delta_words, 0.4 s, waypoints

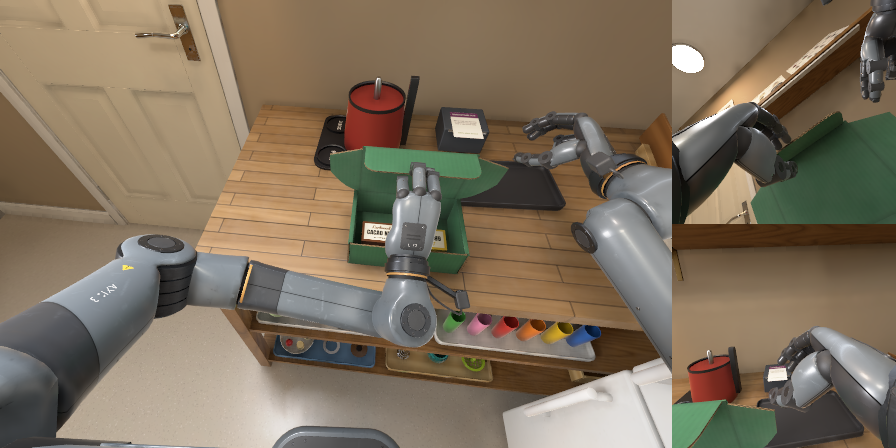R 341 355 455, -49 62 61, 47 -41 79, 37, tips 17 20 124, 26 73 125, 6 73 124, -13 40 67. L 139 383 380, 11 24 97, -4 97 -23, 28, tips 17 -24 123, 26 -69 125, 6 -69 124, -13 -40 66. Base. Head 2 52. Camera 591, 0 79 61, 100 0 0

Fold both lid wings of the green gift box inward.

R right 0 open 1t500501501i500500500r500500500 L left 54 up 40 near 14 tipnear 17 tipright 7 open 7t500503500i500496500m500497501r500500500
